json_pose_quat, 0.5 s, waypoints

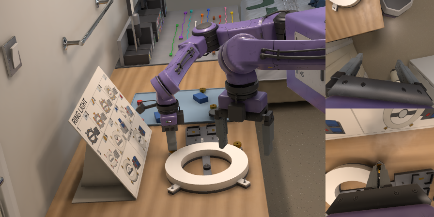R 521 -176 42, 0 0 -100, -26 -96 0, 9. L 471 328 281, 0 0 -100, -72 69 0, 94. Base. Camera 855 1316 868, -19 -89 -41, -96 26 -12
{"right": {"position": [0.521, -0.176, 0.042], "rotation": [0.002, -0.991, 0.134, -0.001], "gripper": 0.009}, "left": {"position": [0.471, 0.328, 0.281], "rotation": [0.001, -0.392, 0.920, -0.001], "gripper": 0.094}, "base": [0.000, 0.000, 0.000]}

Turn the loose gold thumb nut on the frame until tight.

{"right": {"position": [0.521, -0.176, 0.036], "rotation": [0.001, -0.753, 0.658, 0.002]}, "left": {"position": [0.472, 0.328, 0.281], "rotation": [0.000, -0.392, 0.920, 0.000]}, "base": [0.000, 0.000, 0.001]}
